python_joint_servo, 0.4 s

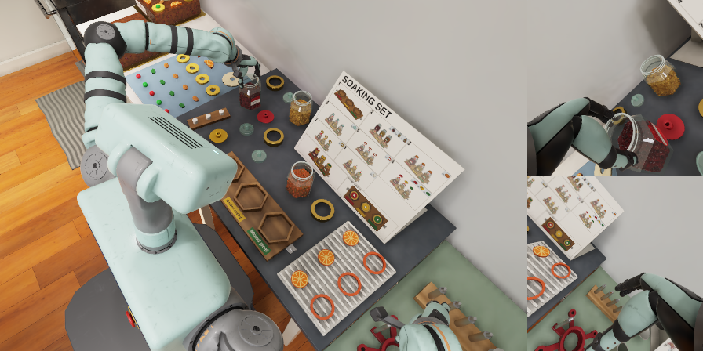R joints 67 132 -55 135 111 -52 49, 381 -386 1051, 0 0 -100, 100 -1 0, 81, tips 13 -10 103, 18 89 104, 3 90 105. L joints -51 127 49 94 103 -44 51, 547 425 989, 1 0 -100, -99 -12 -1, 55, tips 13 -8 105, 17 -77 107, 3 -75 105. Torso joints 208. Base. Camera 65 -283 1745, 33 42 -84, 80 -59 2
right.servo_j([1.172, 2.309, -0.962, 2.365, 1.940, -0.904, 0.856])
right.gripper.move(0.081)
right.move_thumb(0.013, -0.010, 0.103)
right.move_index(0.018, 0.089, 0.104)
right.move_middle(0.003, 0.090, 0.105)
left.servo_j([-0.888, 2.220, 0.847, 1.647, 1.793, -0.776, 0.894])
left.gripper.move(0.055)
left.move_thumb(0.013, -0.008, 0.105)
left.move_index(0.017, -0.077, 0.107)
left.move_middle(0.003, -0.075, 0.105)
torso.move(0.208)
base.move(0.000, 0.000, 0.000)

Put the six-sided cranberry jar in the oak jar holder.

right.servo_j([1.171, 2.309, -0.963, 2.365, 1.938, -0.903, 0.856])
left.servo_j([-0.848, 2.079, 0.893, 1.821, 1.902, -0.777, 0.557])
left.gripper.move(0.040)
left.move_thumb(0.014, -0.035, 0.100)
left.move_index(0.017, -0.066, 0.108)
left.move_middle(0.004, -0.061, 0.104)
